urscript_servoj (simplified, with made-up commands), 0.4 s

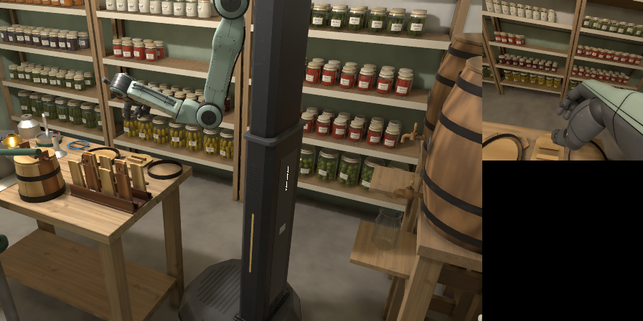R joints -32 5 108 -52 -108 112, 542 70 249, 45 -8 -89, -3 -100 8, 31, tips 19 28 149, 30 78 150, 8 79 150, -13 49 80. Torso joints 823. Base. Camera -713 1124 837, 49 -75 -45, -83 -56 3
servoj([-0.5501, 0.0913, 1.8794, -0.9024, -1.8839, 1.9595])
rq_move(185)
set_thumb([0.019, 0.028, 0.149])
set_index([0.030, 0.078, 0.150])
set_middle([0.008, 0.079, 0.150])
set_ring([-0.013, 0.049, 0.080])
set_torso([0.823])
set_base([0.000, 0.000, 0.0000])

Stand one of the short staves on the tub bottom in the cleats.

servoj([-0.7376, 0.0937, 1.8307, -0.8452, -1.8862, 2.0338])
rq_move(203)
set_thumb([0.020, 0.036, 0.148])
set_index([0.030, 0.076, 0.150])
set_middle([0.008, 0.076, 0.149])
set_ring([-0.013, 0.048, 0.080])
set_base([0.000, 0.000, -0.0003])
